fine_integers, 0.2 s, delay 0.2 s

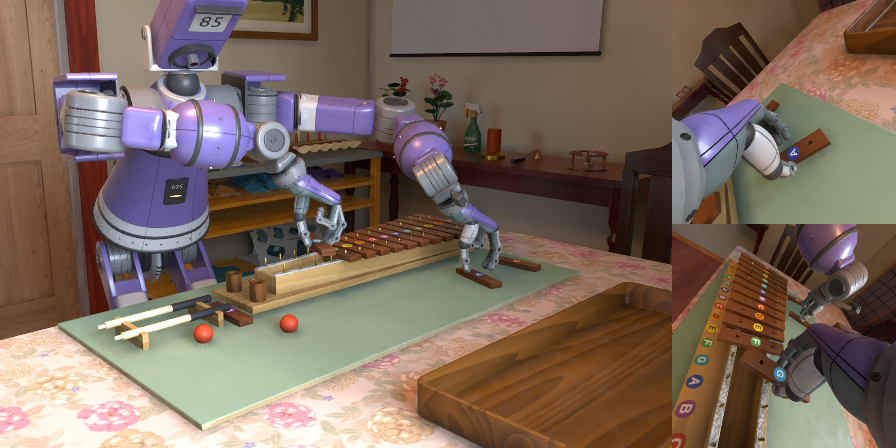R 435 136 118, 0 0 -100, 20 98 0, 23, tips 15 27 124, 23 65 125, 7 65 126, -11 44 55. L 540 461 43, 0 0 -100, -13 -99 0, 35, tips 15 -22 124, 24 -72 125, 6 -72 125, -10 -40 66. Base. Camera 1517 -529 448, -82 53 -23, 55 84 0
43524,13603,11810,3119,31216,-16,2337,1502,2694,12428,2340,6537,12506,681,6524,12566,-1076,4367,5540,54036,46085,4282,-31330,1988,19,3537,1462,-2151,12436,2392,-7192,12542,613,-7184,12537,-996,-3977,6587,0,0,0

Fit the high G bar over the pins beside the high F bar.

39914,16621,11753,-1407,31391,-29,889,1613,3900,12152,2264,6030,12403,628,5902,12347,-1079,4374,5542,54030,46094,4263,-31314,2012,22,3520,1454,-2181,12431,2388,-7138,12538,607,-7103,12530,-999,-4045,6527,-15,18,0
